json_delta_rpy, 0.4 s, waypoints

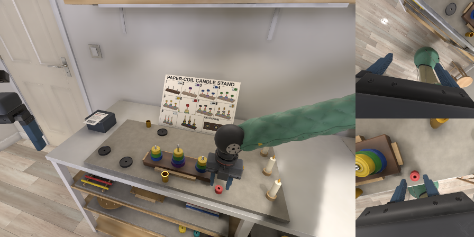R 512 -168 62, 0 0 -100, -34 -94 0, 44. L 447 364 326, 0 0 -100, 0 -100 0, 110. Camera 149 -1 586, 83 -3 -55, -4 -100 0

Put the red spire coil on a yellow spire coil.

{"right": {"position": {"x": -0.3, "y": -0.9, "z": -27.9}, "rotation": {"roll": 0.1, "pitch": 0.0, "yaw": 0.0}}, "left": {"position": {"x": 0.1, "y": -0.4, "z": 0.2}}}
